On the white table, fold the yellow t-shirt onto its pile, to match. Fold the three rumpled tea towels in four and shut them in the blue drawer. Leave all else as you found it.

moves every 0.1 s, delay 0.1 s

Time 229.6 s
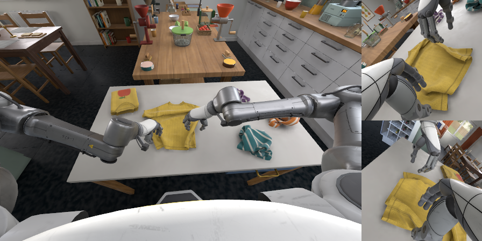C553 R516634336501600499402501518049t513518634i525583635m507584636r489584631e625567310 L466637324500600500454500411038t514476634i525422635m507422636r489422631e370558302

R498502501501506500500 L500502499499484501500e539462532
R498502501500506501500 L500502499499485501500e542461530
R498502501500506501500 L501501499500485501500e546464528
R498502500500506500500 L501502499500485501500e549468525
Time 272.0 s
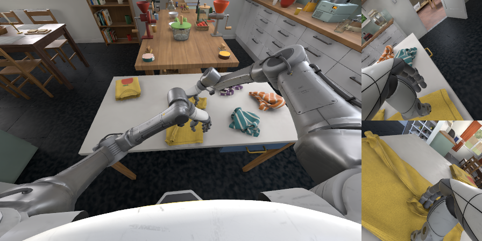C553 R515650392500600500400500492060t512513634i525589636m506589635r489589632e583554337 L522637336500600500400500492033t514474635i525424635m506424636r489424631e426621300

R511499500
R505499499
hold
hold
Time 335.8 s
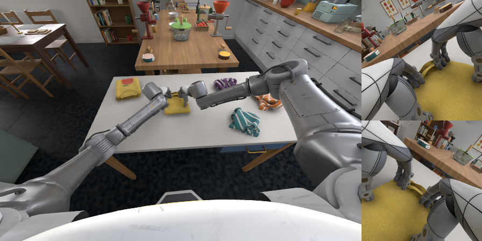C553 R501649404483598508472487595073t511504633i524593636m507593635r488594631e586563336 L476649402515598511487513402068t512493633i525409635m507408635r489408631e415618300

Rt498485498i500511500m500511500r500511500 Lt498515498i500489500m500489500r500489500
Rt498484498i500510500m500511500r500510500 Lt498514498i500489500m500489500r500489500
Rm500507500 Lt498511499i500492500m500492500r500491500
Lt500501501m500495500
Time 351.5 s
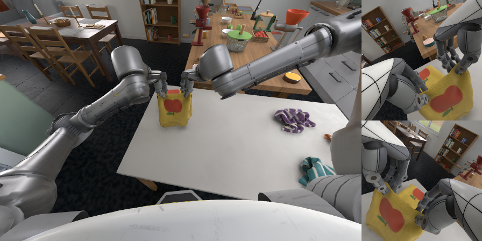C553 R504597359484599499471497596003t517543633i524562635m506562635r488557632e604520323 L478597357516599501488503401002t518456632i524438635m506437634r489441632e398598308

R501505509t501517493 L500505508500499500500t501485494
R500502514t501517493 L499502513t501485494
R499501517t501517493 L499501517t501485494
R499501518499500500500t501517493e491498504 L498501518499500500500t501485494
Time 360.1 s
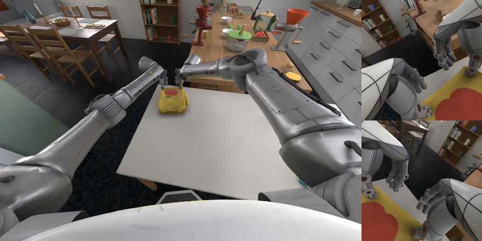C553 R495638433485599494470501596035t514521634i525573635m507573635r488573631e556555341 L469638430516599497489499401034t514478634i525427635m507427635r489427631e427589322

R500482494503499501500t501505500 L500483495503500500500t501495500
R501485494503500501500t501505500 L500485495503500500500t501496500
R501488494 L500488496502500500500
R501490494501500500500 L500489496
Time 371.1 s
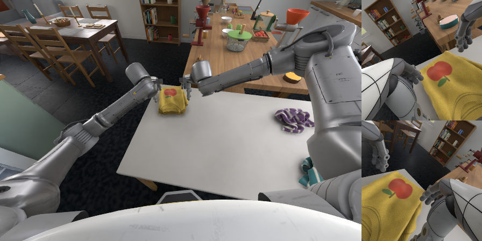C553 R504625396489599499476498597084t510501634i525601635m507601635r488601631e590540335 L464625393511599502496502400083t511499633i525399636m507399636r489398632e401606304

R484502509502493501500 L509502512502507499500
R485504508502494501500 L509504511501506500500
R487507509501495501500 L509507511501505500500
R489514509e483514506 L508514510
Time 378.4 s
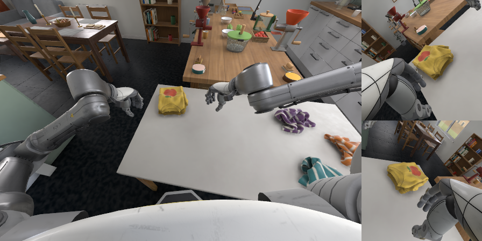C553 R537608352500600500451500587040t514523634i525579636m507579635r489579631e628523303 L445608345500600500465500406039t514477634i525421635m507421636r489421632e369599281

B492482495
B489475493
B486467490
B483460488
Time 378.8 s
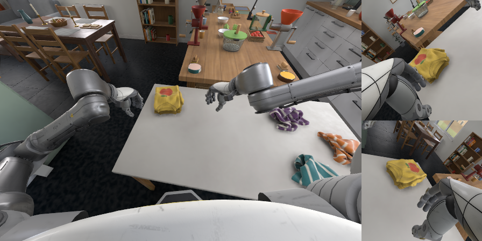C553 R538608352500600500451500587040t514523634i525579636m507579635r489579631e632523301 L446608344500600500465500406039t514477634i525421635m507421636r489421632e372599281

B480454487
B477449486
B475445484
B473441482
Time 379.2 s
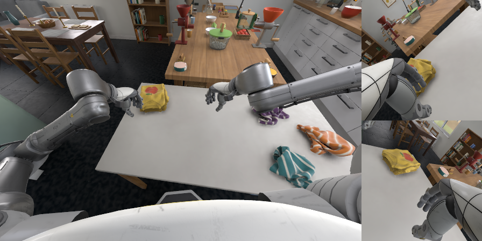C553 R538608352500600500451500587040t514523634i525579636m507579635r489579631e629523302 L446608344500600500465500406039t514477634i525421635m507421636r489421632e369599281

B472438482
B471436482
B471435481
B471434480
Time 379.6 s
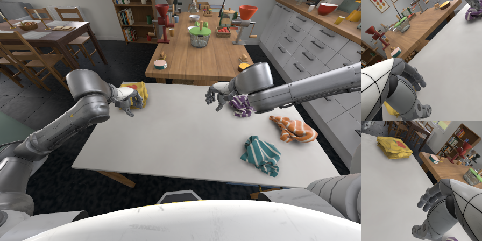C553 R538608352500600500451500587040t514523634i525579636m507579635r489579631e628523302 L445608345500600500465500406039t514477634i525421635m507421636r489421632e369599281

B471435481
B471437482
B472439482
B474442483
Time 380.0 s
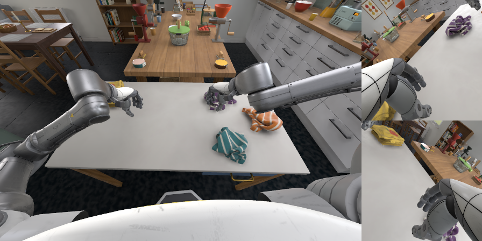C553 R537608352500600500451500587040t514523634i525579636m507579635r489579631e632523300 L445608345500600500465500406039t514477634i525421635m507421636r489421632e372599281

B476447485
B478451486
B481457487
B484463489
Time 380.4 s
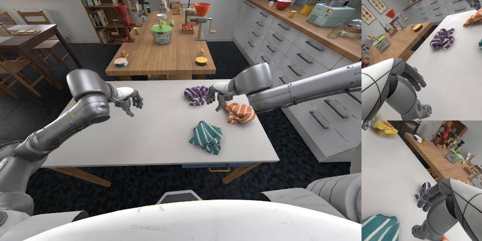C553 R537608352500600500451499587040t514523634i525579636m507579635r489579631e630523302 L445608345500600500465500406039t514477634i525421635m507421636r489421632e371599281

B487470491
B490477494
B494485496
B497493498
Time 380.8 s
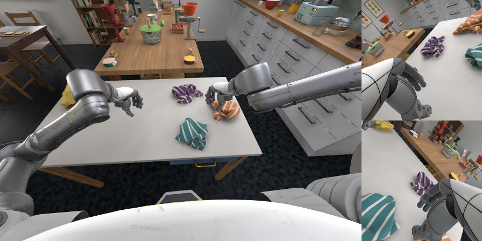C553 R537608352500600500451499587040t514523634i525579636m507579635r489579631e628523303 L445608345500600500465500406039t514477634i525421635m507421636r489421632e368599281

hold
hold
hold
hold
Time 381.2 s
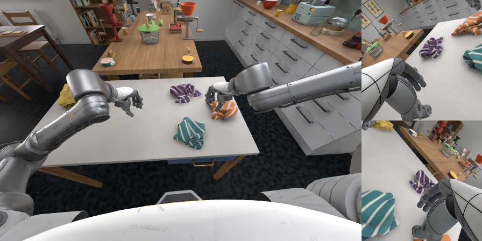C553 R537608352500600500451500587040t514523634i525579636m507579635r489579631e628523303 L445608345500600500465500406039t514477634i525421635m507421636r489421632e369599281

R503501496500497500500t500501500i500498500m500499500r500499500 L508502496500504500500t500499500m500502500r500501500
R504503493500494500500t501505500i500495500m500496500r500496500 L514507494500508500500t501495500i500503501m500505500r500505500
R504506489500491500500t501506500i500494500m500495500r500495500 L520511493500511500500i500504501m500506500r500506500
R504508487500489500500t501505500i500495500m500495500r500495500 L525513492500514500500t501495500i500505500m500505500r500505500
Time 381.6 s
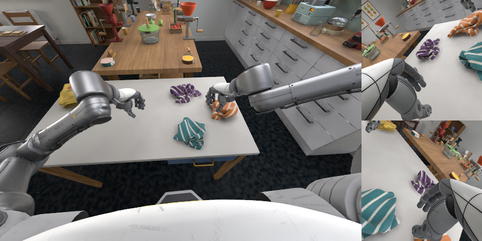C553 R538609351500600500446500584034t514526634i525576636m506576635r489577631e630524300 L449610343500600500458500409035t514474634i525423636m507424636r489424632e370601282

R504509486500488500500m500499500 L527514491500515500500t500498499i500503499m500502499
R504509486500487500500t501509498i500494499m500497499 L527514491500516500500t501492498i500506498m500503499
R503510486500487500500t500501500i500499500m500499500 L526514491500516499500t500501500i500501500m500501500
R502510487500487500500 L525514492500515499500t500494499i500503500m500502500
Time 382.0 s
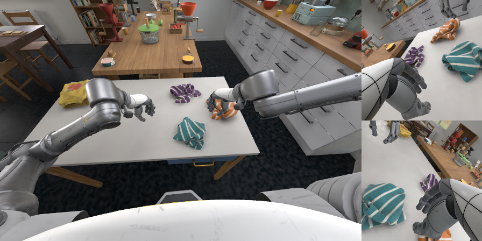C553 R540613346500600501433500574025t515531634i525571635m506573635r489573631e632525298 L459616341499600500441499419026t515470633i525428635m507428635r489427632e374604284

R502510487499488500500 L523514492501515500500t501488497i499506499m500504499
R501511486499488500500 L523514493501516500500t500502501i500500501m500499500
R500511486500486501500i500501500 L522514493500515499500t499506502i501498501
R499512486500485501500 L522514493500514499500i501496501
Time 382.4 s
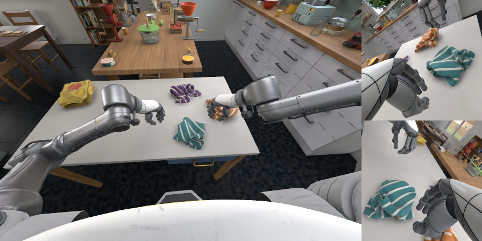C553 R541618340500600500420500561025t515530634i525571636m506572635r489573631e634526296 L470622338499600501424500435013t517462632i524432635m507431635r489427632e378606286

R498512486500485500500 L521513494500514499500
R496512486500484500500 L520513495500514500500
R495513487499484500500 L519513495500514500500
R494513487499485500500 L518513495500514499500
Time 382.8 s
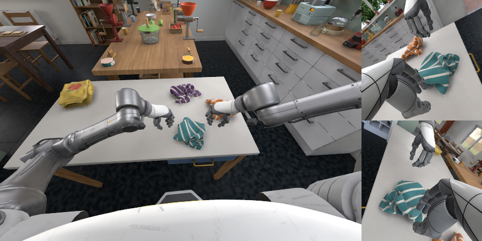C553 R540624334499600501407499538026t515530634i525572636m506572635r489573631e632526299 L480629335499600500411499455025t515470634i525428636m507428635r489427632e383608290

R493512487500486499500 L516511496500512499500
R493511488500488499500 L514510496500511500500
R494509490500490500500 L511508497500509500500
R496506493500493500500 L508505497500506499500
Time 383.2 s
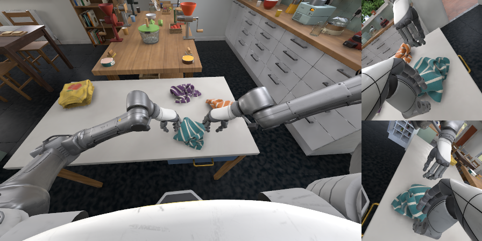C553 R537629329500600500402500519026t515530634i525572636m506572635r489573631e628525304 L487634334499600500404499472025t515470634i525428636m507428635r489427632e387608293

R498503496500496500500 L503502498500503499500
hold
L499499499
hold
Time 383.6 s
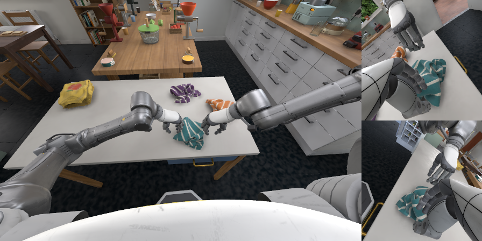C553 R537631328500600501401500513026t515530634i525572636m506572635r489573631e626525305 L489636333500600500403500476025t515470634i525428636m507428635r489427632e388609293

L500500499t500499500i500501500m500501500r500501500
L502503499500502500500
L505508498500503500500
L508513497500505500500
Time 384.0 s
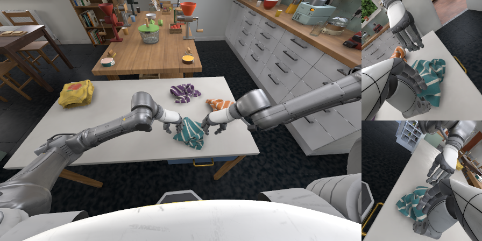C553 R537631328500600500401500514026t515530634i525572636m506572635r489573631e626525305 L490637333500600500402500478024t515470635i525429636m507429635r489428632e388609294

L508517497500506500500
L507518498501505500500
L505519498501504500500
L503517499
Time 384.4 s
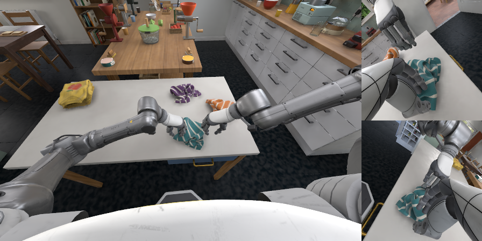C553 R537631328500600500401500514026t515530634i525572636m506572635r489573631e626525305 L493645333500600500401500485024t515469634i525429636m507429635r489428632e391612293

L502516499
L502513499
L500509499
L499505499500500500500
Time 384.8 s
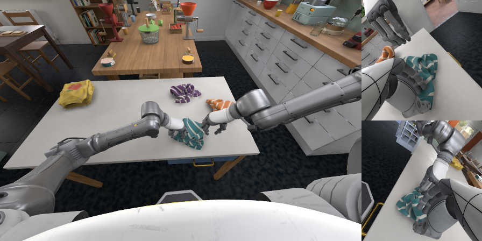C553 R537631328500600500401500514026t515530634i525572636m506572635r489573631e626525305 L494651333500600501401500486023t515469634i525430635m507429635r489429631e392614292

Lr499500500
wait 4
L499501499
hold
L499501499
Lm499500501r500499500
Lt500498500i500501500m500499501r500502500
L499502499t501493498i500503499m500501500r500505500
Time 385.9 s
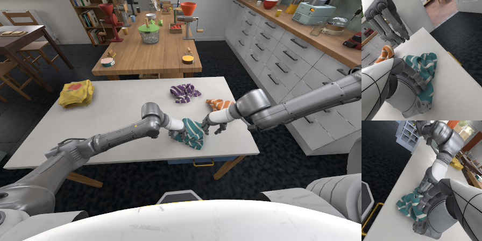C553 R537631328500600500401500514026t515530634i525572636m506572635r489573631e626525306 L494652333500600501401500486023t515469635i525430635m506430635r488429631e392614292

Lt500498500i500501500r500501500
L499501499r500502500
Lt500496499i499502499r500503500
L499501499t501488496i499507498m500502499
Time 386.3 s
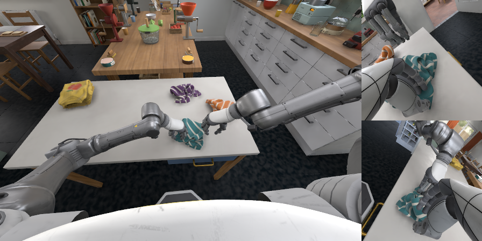C553 R537631328500600500401500514026t515530634i525572636m506572635r489573631e626525306 L494652333500600501401500486018t516466634i525432635m506431634r488433631e392615292

Lt501483494i499509497m500504499r500503500
Lt501488496
L499501499t499494498i500503499
Lt499498500i500502500r500501500
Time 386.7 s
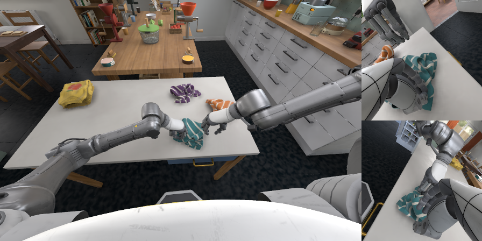C553 R537631328500600500401500514026t515530634i525572636m506572635r489573631e626525306 L494652333500600501401500486000t519452630i524439633m506435633r488435631e392615292

L499499499500500500500t497513505i501493503m500497502r500499500
Lt498512504i501496502m500500502
Lt499504502i500498501m500499501r500502500
Lt501490497i499505498m500502499r500503500
Lt501484495i499508498m500503499
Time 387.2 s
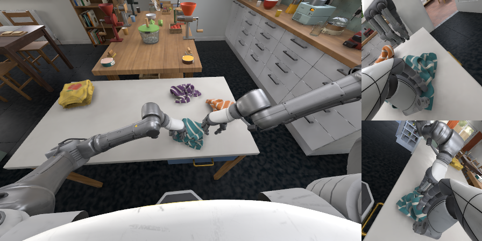C553 R537631328500600500401500514026t515530634i525572636m506572635r489573631e626525306 L494652333500600501401500486011t517462634i525435635m506435635r488435631e392614292

Lt501488496r500502500
Lt500494498i500503499
R499498499 L499497499t498513503i501496501m500498502r500496500
R500496499500501500500 L499490499500498500500t498513504i501496502r500495500
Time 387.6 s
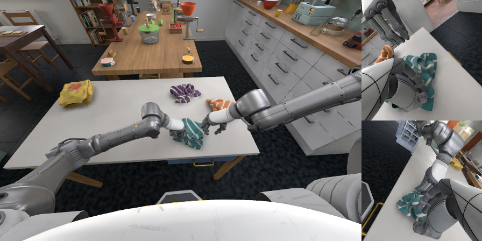C553 R537631328500600500401500514026t515530634i525572636m506572635r489573631e626525305 L494652333500600501401500486000t519451631i524440634m506437634r488438631e392614292

R501493499500502500500 L498480500500497500500t498511503m500497502
R502489500500503500500 L497470500500496500500m500499501r500499500
R502487501500503500500 L496464501500495500500r500501500
R502486502500504500500 L496462502499495500500m500501499
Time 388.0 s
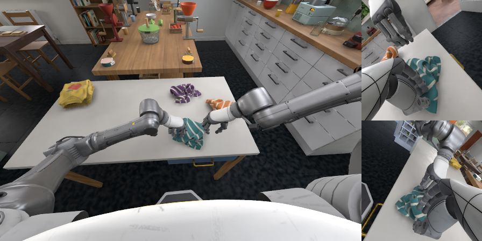C553 R538627329500600500401500517026t515530634i525572636m506572635r489573631e627522303 L493642333500600501402500481012t516463634i525436636m506434636r488434631e391611294

R503486502500504500500 L495462503500494499500m500501499
R504485503500504499500 L493463503501493497500
R503484505500504499500 L491464504502492496500
R503484506500503500500 L490464505502492495500
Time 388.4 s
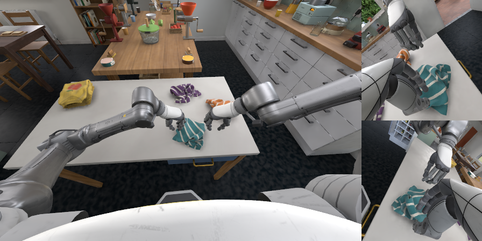C553 R539621330500600500403500523026t515530634i525572636m506572635r489573631e628516299 L491626335503600501404503472011t516463634i525436636m506435635r488435631e388605297

R504484507500503500500 L489465507502492494500
R504483508500504499500 L488465508503491494500
R504483509500504499500e495483495 L487466509503491494500
R503483510500504500500e496485495 L486466509503492494500
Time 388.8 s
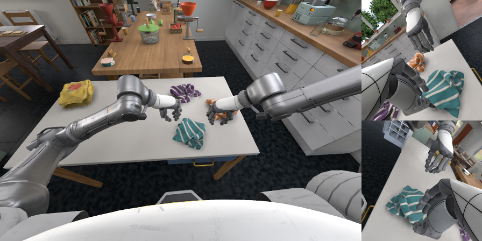C553 R541614334500600500404500528026t515530634i525572636m506572635r489573631e626508296 L487611339511599506409512460011t516463634i525436636m506435635r488435631e384601297

R503483509500504500500e494487496 L487466510503492494500
R502484509500504499500e495489497 L487465510503491494500
R502485508501504500500e498492496 L487465510503491494500e495493501
R501486508502503502500e502497494 L488466509503493495500
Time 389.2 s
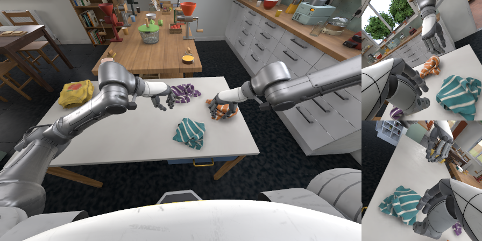C553 R543608338500600500406500534026t515530634i525572636m506572635r489573631e626503293 L482597344519598512417522449011t516463634i525436636m506435635r488435631e380597297

R500487507502503504500e507504493 L488466509503494495500
R500488506503503507500e512511490 L489466509503494496500
R500489506504503508500e516515488 L489466509503495496500
R500490505504502509500e515518489 L489465509503495496500
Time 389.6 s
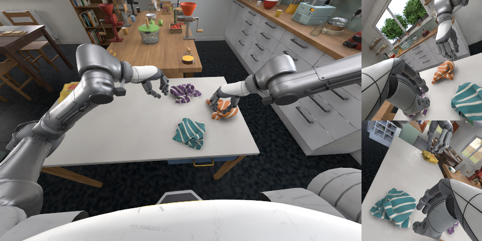C553 R543603342493600503407493537026t515530634i525572636m506572635r489573631e629506289 L478584348524596517423529444011t516463634i525436636m506435635r488435631e379593298

R499490505504502509500e514518490 L488465510503495496500
R498490505504503509500 L489466510503495496500
R497491505504503509500 L489467510503495497500
R497492504504502509500 L489469509503495497500
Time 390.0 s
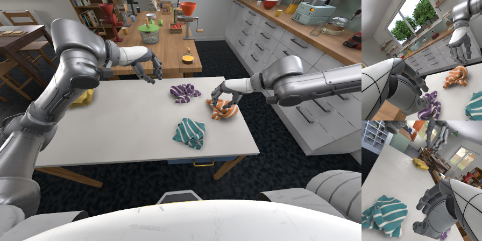C553 R542598345479597510411477540026t515530634i525572636m506572635r489573631e637515283 L473567353528593524430537439011t516463634i525436636m506435635r488435631e376584301

R497493503503502508500 L491473507503496497500
R498495502502501506500 L493480505503497498500
R498496501502501504500 L495486504502498498500
L497492502
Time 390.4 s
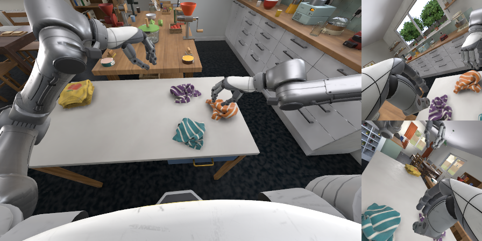C553 R540596347470594514415467541026t515530634i525572636m506572635r489573631e640521281 L469557357530591529434541437011t516463634i525436636m506435635r488435631e375580302

hold
L499499498
L499500498
hold
hold
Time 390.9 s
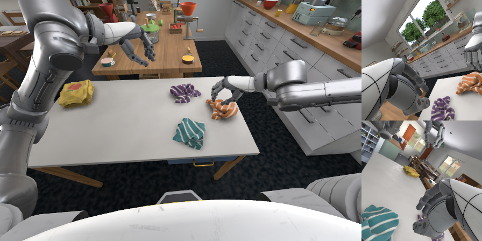C553 R540596347469594515416466541026t515530634i525572636m506572635r489573631e641522280 L469556357530591529435542437011t516463634i525436636m506435635r488435631e375580302

hold
L499500498
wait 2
L501507496499502501500i500502499
L502517493498504503500t501497500i500503499m500503500r500503500
